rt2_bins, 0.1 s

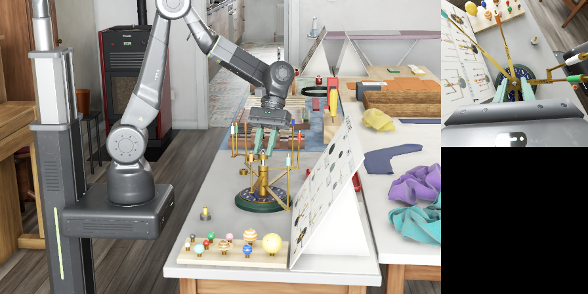R 471 -87 931, -17 -47 -87, -94 34 0, 27. Camera 566 -1750 1435, -12 95 -28, 99 12 -2

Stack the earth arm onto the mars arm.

0 128 128 122 128 128 128 221
